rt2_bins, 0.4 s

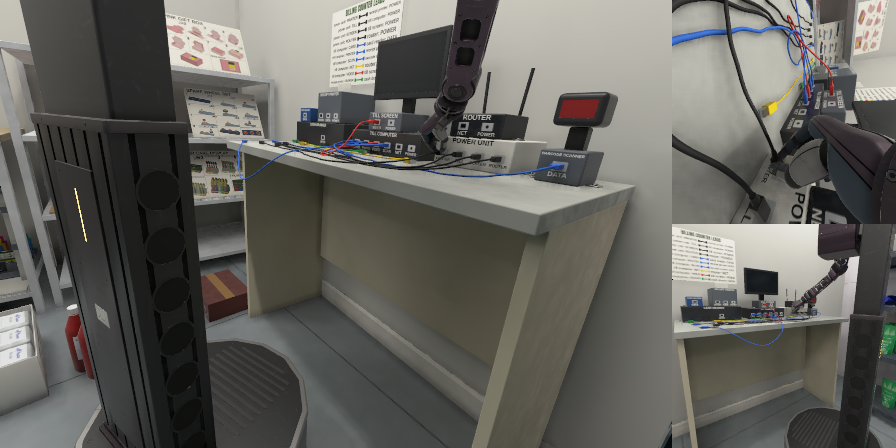R 482 -355 889, 59 -23 -78, 36 93 0, 0, tips 15 32 104, 14 50 105, 6 37 53, -9 36 47, -18 35 43. Base. Camera -335 -569 939, 81 50 -31, 55 -84 6

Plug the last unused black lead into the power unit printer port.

0 129 129 129 128 128 128 255 127 124 131 127 133 132 128 128 128 128 128 128 128 128 128 128 128 128
